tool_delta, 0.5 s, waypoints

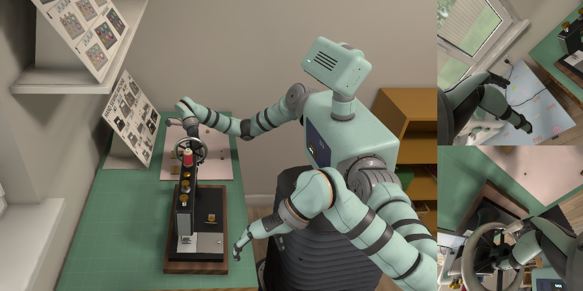R -67 788 1018, 2 0 -100, 49 87 1, 70, tips 13 1 104, 21 85 105, 6 83 105. L 107 623 474, 0 100 0, 98 0 18, 81, tips 13 10 103, 18 -89 104, 3 -90 105. Base. Camera 966, 2 59 81, 100 -3 0

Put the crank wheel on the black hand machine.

R500499522500500500485t499532496i497480502m500481499 L500500500 B500500500
